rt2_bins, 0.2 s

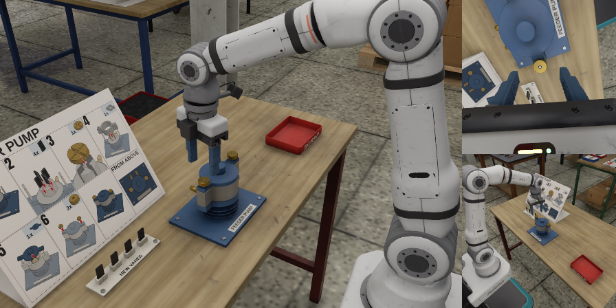R 514 -5 180, 0 0 -100, -94 35 0, 60. Camera 113 694 725, 36 -76 -55, -90 -44 0

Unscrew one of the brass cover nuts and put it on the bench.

0 128 129 123 128 128 115 166
